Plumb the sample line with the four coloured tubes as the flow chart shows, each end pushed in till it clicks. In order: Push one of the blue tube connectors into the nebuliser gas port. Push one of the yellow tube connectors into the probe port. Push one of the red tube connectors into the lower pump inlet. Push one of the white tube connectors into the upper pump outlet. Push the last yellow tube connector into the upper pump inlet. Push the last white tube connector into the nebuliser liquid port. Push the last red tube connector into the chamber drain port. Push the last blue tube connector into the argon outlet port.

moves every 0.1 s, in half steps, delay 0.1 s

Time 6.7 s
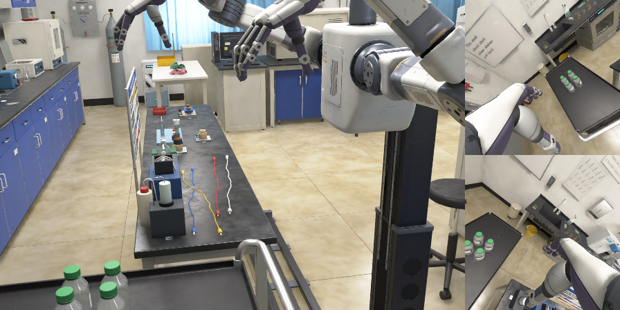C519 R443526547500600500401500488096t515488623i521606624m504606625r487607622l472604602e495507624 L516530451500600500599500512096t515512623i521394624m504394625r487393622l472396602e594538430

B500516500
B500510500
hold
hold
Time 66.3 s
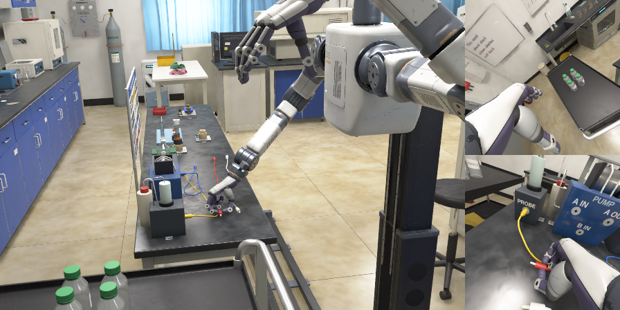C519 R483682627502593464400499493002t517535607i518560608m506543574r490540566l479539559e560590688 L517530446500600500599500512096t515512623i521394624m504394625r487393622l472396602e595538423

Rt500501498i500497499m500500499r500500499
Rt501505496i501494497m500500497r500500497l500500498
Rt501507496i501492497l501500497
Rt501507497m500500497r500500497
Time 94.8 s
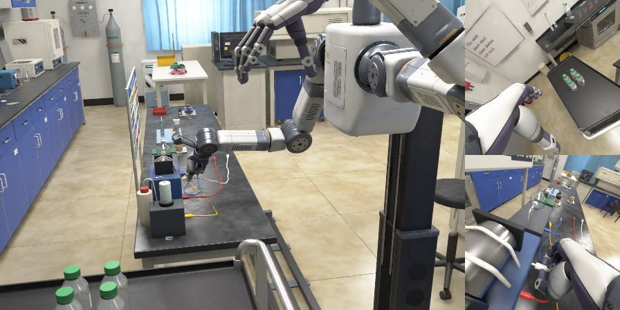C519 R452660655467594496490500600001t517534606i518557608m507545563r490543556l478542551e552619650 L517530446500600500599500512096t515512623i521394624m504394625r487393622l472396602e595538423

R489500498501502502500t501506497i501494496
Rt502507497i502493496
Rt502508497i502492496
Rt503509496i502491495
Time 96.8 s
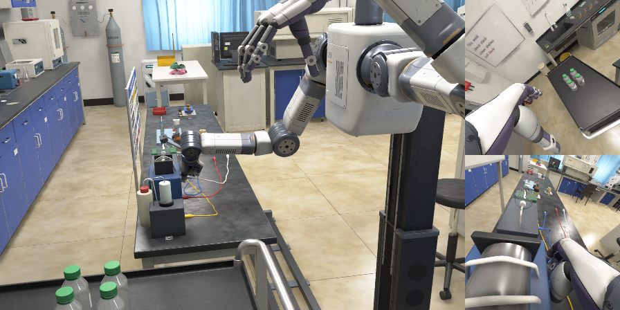C519 R448660654468594508524500597000t509538604i518557608m507545563r490543556l478542551e539618638 L518530446500600500599500512096t515512623i521394624m504394625r487393622l472396602e595538423

R478496497501500502500
Rt513525481
R479496496501496502500
R486496498500484500500
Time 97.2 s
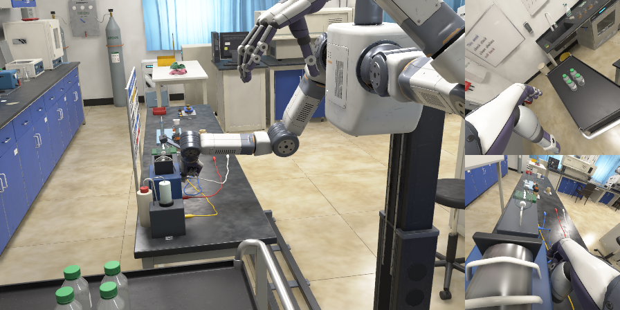C519 R448660654468594508524500597000t508539604i518557608m507545563r490543556l478542551e539618637 L518530446500600500599500512096t515512623i521394624m504394625r487393622l472396602e595538423

R494498502500472500500e526502535
R502498503500464500500
R508498504501466502500
R507498502500476500500
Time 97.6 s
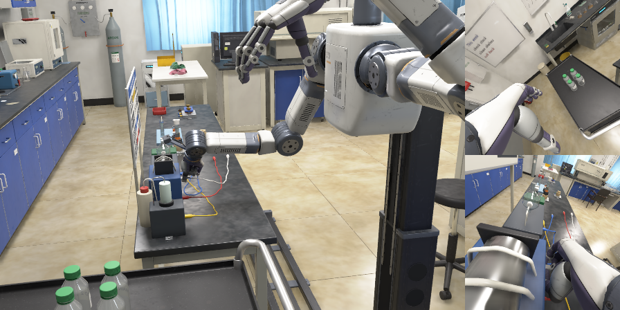C519 R448660654466594502505500600000t511538605i519557608m507545563r490543556l478542551e545618644 L517530446500600500599500512096t515512623i521394624m504394625r487393622l472396602e595538423

R506498501500488500500
hold
R503498500
hold
R502498499
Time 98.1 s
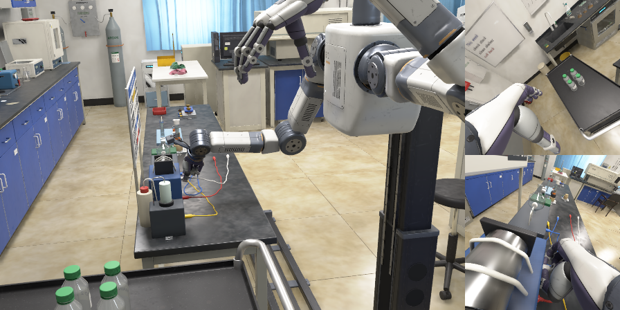C519 R448660654466594500500500600000t512538605i519557608m507545563r490543556l478542551e547618646 L516530446500600500599500512096t515512623i521394624m504394625r487393622l472396602e595538423

hold
hold
hold
R500500500
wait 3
Rt506520487i504479485
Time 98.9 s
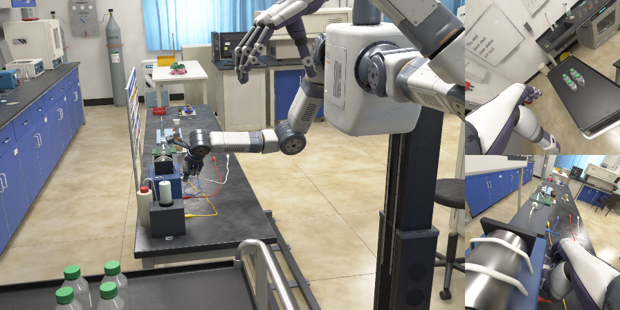C519 R448660654466594500501500600000t512538605i519557608m507545563r490543556l478542551e546618646 L517530446500600500599500512096t515512623i521394624m504394625r487393622l472396602e595538423

R503498500t502506497i501493497
Rt500499500i500501500
R503498500t500497500i499503500
R503500500t500495499i499505499m500500501
Rt503490502i499509499m500499505r500499502l500499501
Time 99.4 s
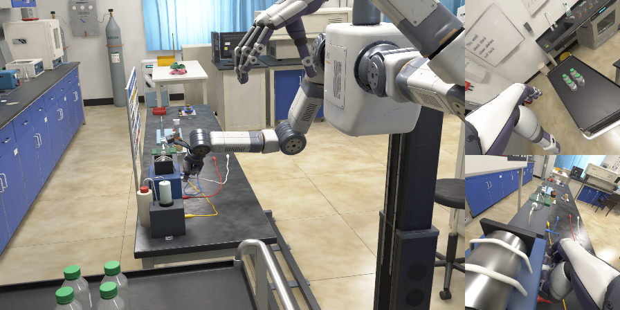C519 R449659654466594500500500600002t511535605i518560609m507545563r490543556l478542551e547618646 L517530446500600500599500512096t515512623i521394624m504394625r487393622l472396602e595538423

Rt504493501i499507499m500498507r500498506l501498505
Rt505497501i500503500m500498507r500498504l501499504
Rm499500506r500498506l500500504
Rr500499505l501499504
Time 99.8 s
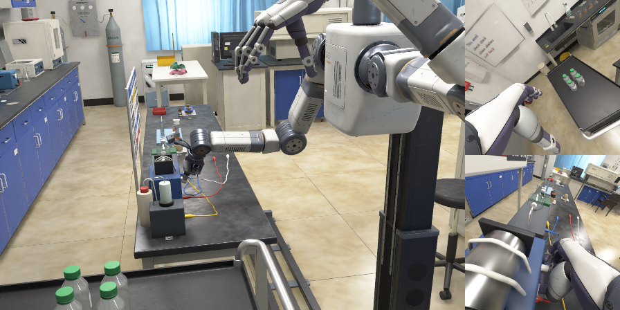C519 R449659655466594500500500600012t517527607i518567608m507543571r490541561l478540555e547619646 L517530446500600500599500512096t515512623i521394624m504394625r487393622l472396602e595538423

Rm500501503l501499504
hold
R503496500m500500501r500500501
R514484502l500500501
R528468504
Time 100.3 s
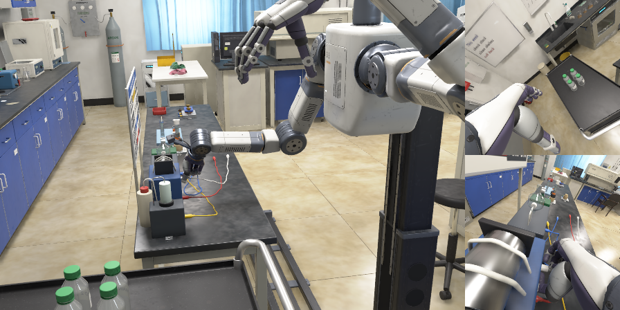C519 R449659655466594500500500600012t517528607i518566608m506544574r490540566l479539559e548619646 L517530446500600500599500512096t515512623i521394624m504394625r487393622l472396602e595538423

R542450503502496499500
R553434498502488496500
R558418484506470491500e543490551
R556404468508452487500e535480564
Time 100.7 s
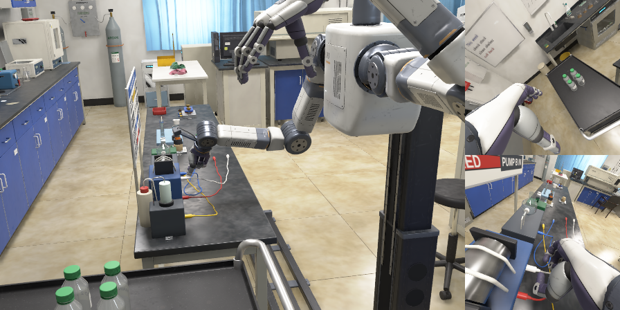C519 R456651655467594500498500600012t517528607i518566608m506544574r490540566l479539560e553619649 L517530446500600500599500512096t515512623i521394624m504394625r487393622l472396602e595538423

R550396450511440484500e519474563
R545396437511436482500e501472554
R543396431511434482500e482468546
R542396429511434482500e469466538
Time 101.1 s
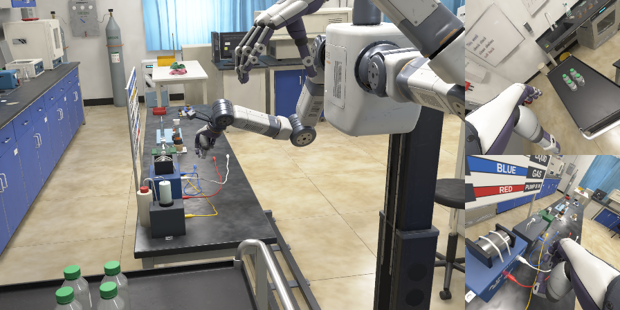C519 R466632647476597496464495593012t517528607i518566608m506544574r490540566l479539560e557615661 L517530446500600500599500512096t515512623i521394624m504394625r487393622l472396602e595538423

R542396429511434482500e456468528
R539396429511436482500e437454532
R534406432510440483500e416406572
R531416442508448484500e411370591
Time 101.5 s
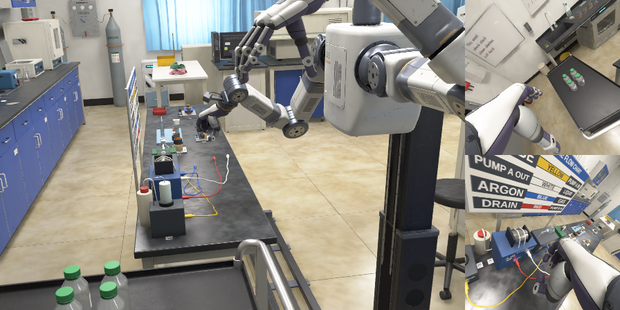C519 R475613634490599496429495570012t517528607i518566608m506544574r490540566l479539560e550609667 L517530446500600500599500512096t515512623i521394624m504394625r487393622l472396602e595538423

R526436458506460485500e426374578
R522450469504470489500e448408544
R511470482501482494500e473450520
Re489478508
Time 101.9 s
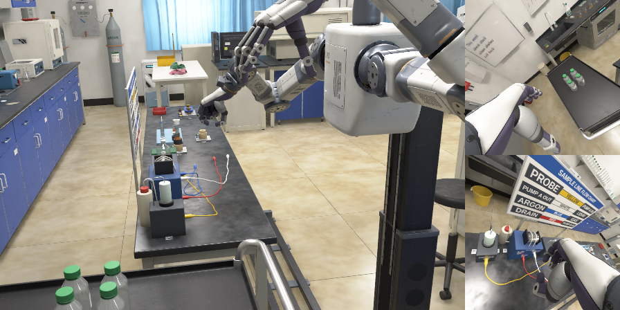C519 R481599624499600500411499545012t517528607i518566608m506544574r490540566l479539560e535585681 L517530446500600500599500512096t515512623i521394624m504394625r487393622l472396602e595538423

R500498497499498498500
hold
hold
B500499500
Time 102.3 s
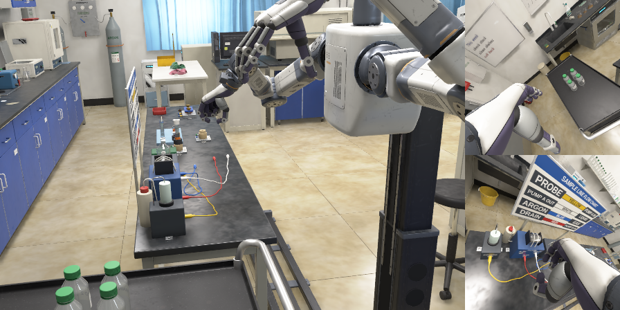C519 R481598623500600500410500544012t517528607i518566608m506544574r490540566l479539560e535585682 L517530446500600500599500512096t515512623i521394624m504394625r487393622l472396602e595538423

B500495500
B500490500
B500485500
B500480500
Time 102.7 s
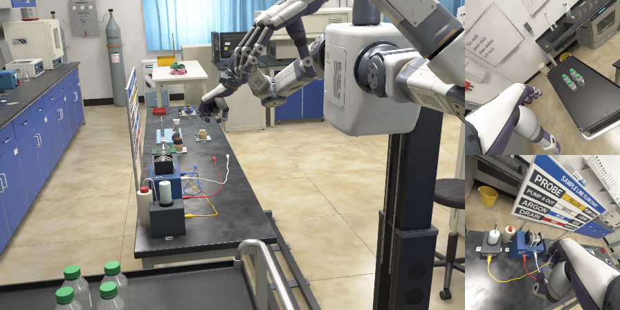C519 R481598625500600500410500544012t517528607i518566608m506544574r490540566l479539560e534585683 L517531447500600500599500512096t515512623i521394624m504394625r487393622l472396602e595538425

B501474501
B501469501
B500465501
B500460500
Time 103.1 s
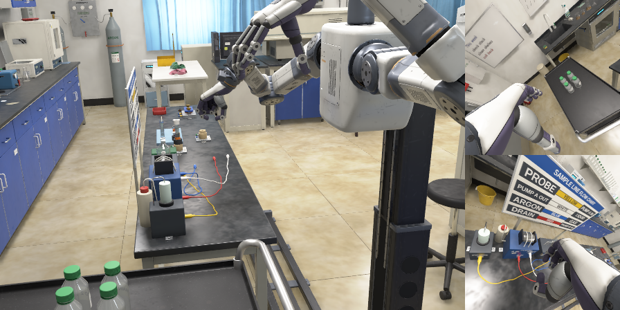C519 R479598634500600500410500544012t517528607i518566608m506544574r490540566l479539560e533585693 L515530457500600500599500513096t515512623i521394624m504394625r487393622l472396602e594538434

B501456500
B502451500
B501448501
B501444501
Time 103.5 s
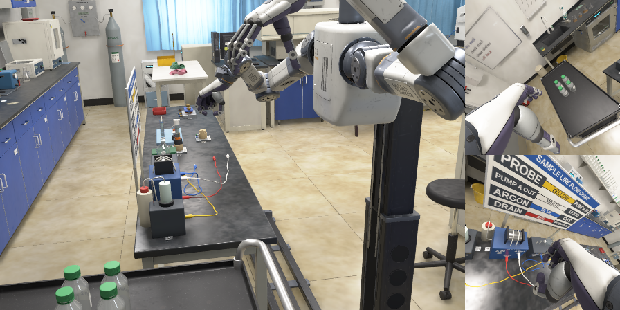C519 R477598652500600500410500544012t517528607i518566608m506544574r490540566l479539560e530585710 L513530474500600500599500513096t515512623i521394624m504394625r487393622l472396602e591538452

B501440501
B501438501
B501434501
B502430501
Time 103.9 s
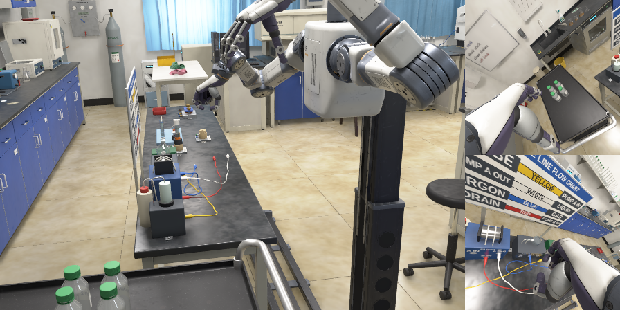C519 R473598678500600500410500543012t517528607i518566608m506544574r490540566l479539560e525585741 L509530501500600500599500513096t515512623i521394624m504394625r487393622l472396602e587538482

B501428501
B501427501
B501424501
B501424501
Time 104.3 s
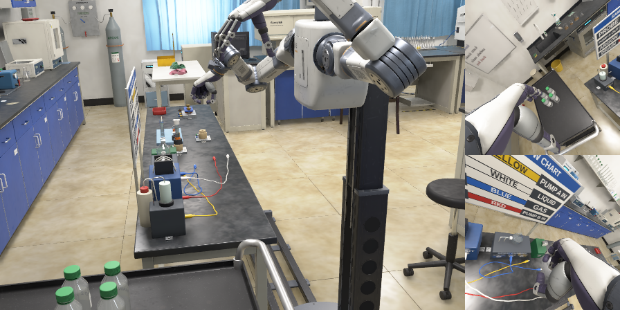C519 R468598708500600500410500543012t517528607i518566608m506544574r490540566l479539560e521585770 L505530530500600500599500513096t515512623i521394624m504394625r487393622l472396602e583538512

B501421501
B502420501
B501420501
B501420501
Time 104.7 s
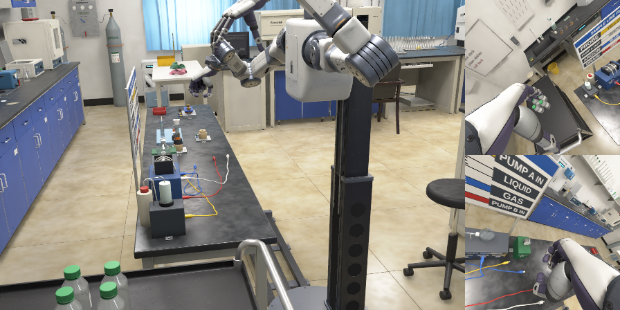C519 R464598735500600500410500543012t517528607i518566608m506544574r490540566l479539560e517585794 L502530558500600500599500513096t515512623i521394624m504394625r487393622l472396602e580538535

B501420501
B501420501
B501421501
B501423501
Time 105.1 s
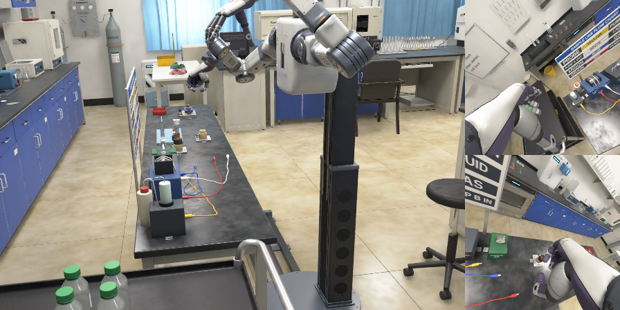C519 R459598767500600500409500542012t517528607i518566608m506544574r490540566l479539560e511585826 L497530590500600500599500514096t515512623i521394624m504394625r487393622l472396602e576538568

B500423501
B500426501
B501428501
B501429501
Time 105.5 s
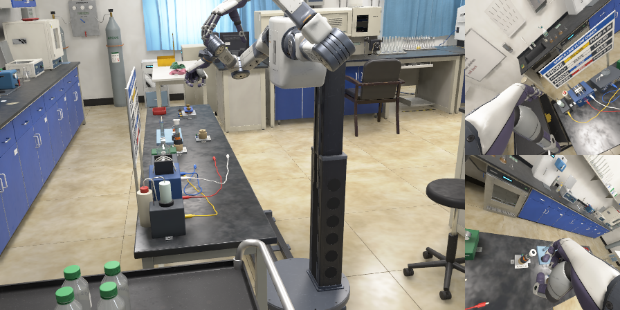C519 R454598798500600500409500542012t517528607i518566608m506544574r490540566l479539560e507585857 L492530621500600500599500514096t515512623i521394624m504394625r487393622l472396602e571538599

B500433501
B500436501
B500440501
B500442501
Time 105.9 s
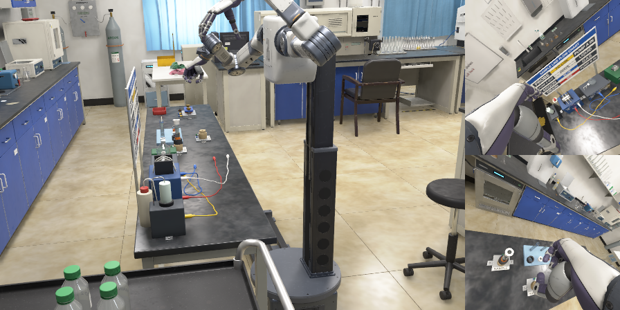C519 R450598825500600500409500542012t517528607i518566608m506544574r490540566l479539560e502585884 L489530649500600500599500514096t515512623i521394624m504394625r487393622l472396602e568538626

B500446501
B500450501
B500454501
B500458500
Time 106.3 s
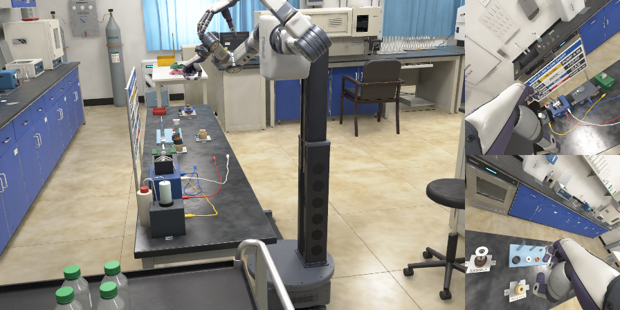C519 R447598847500600500409500542012t517528607i518566608m506544574r490540566l479539560e499585906 L486530671500600500599500515096t515512623i521394624m504394625r487393622l472396602e565538649

B500463500
B500468500
B500473501
B500477501
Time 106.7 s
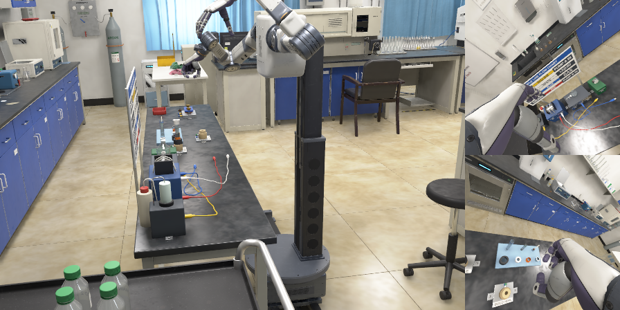C519 R444598863500600500409500542012t517528607i518566608m506544574r490540566l479539560e496585922 L484530686500600500599500515096t515512623i521394624m504394625r487393622l472396602e563538664

B500482500
B500488500
B500493500
hold
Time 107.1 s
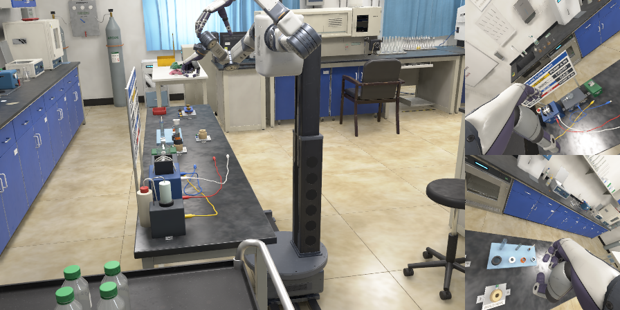C519 R443598870500600500409500542012t517528607i518566608m506544574r490540566l479539560e495585929 L483530694500600500599500515096t515512623i521394624m504394625r487393622l472396602e562538672

hold
hold
hold
hold
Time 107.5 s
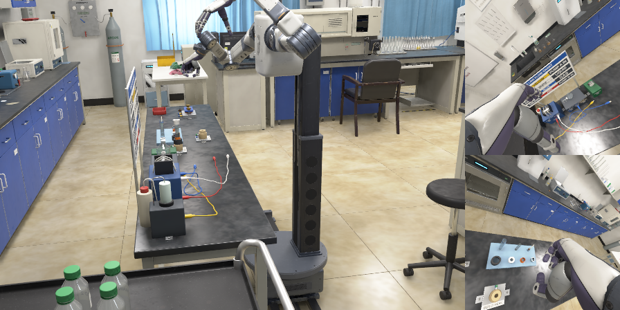C519 R443598870500600500409500542012t517528607i518566608m506544574r490540566l479539560e495585930 L483530694500600500599500515096t515512623i521394624m504394625r487393622l472396602e562538673

hold
hold
Li498500500m500513500r500505501
Li496500500m500539491r500528499l501515506
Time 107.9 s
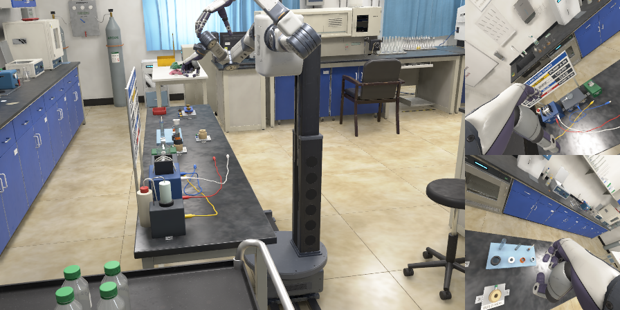C519 R443598871500600500409500542012t517528607i518566608m506544574r490540566l479539560e495585930 L483530694500600500599500515096t515512623i521394624m504394625r487393622l472396602e562538673

Li495500500m501556468r501560478l505546502
Lm502544454r502557452l507562477
Li498500500m502521461r505531448l505545454
Lm501505481r502506469l504516459
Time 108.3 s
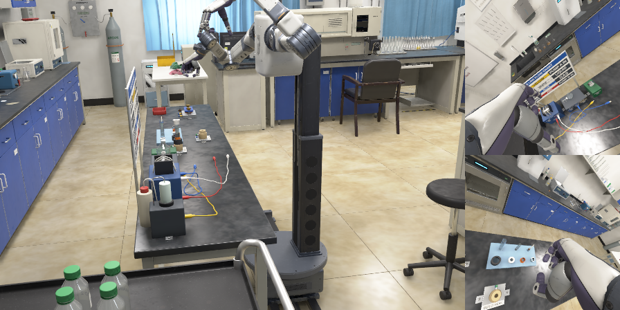C519 R443598870500600500409500542012t517528607i518566608m506544574r490540566l479539560e495585930 L483530694500600500599500515073t515512623i516396624m505452594r489454598l475445602e562538673

Lm500501494r500500490l501501482
Lr500500498l500499494
L498508501m500500499r500500499l500499497
L495528506l501500498
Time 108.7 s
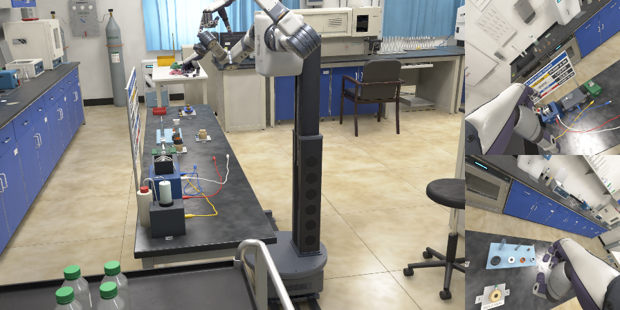C519 R443598871500600500409500542012t517528607i518566608m506544574r490540566l479539560e495585930 L483530694500600500599500515072t515512623i515394624m506457575r490460567l479462562e562538673

L491552512502500499500l501500499
L489576516503500498500
L486594518504500499500
L482612523504500499500
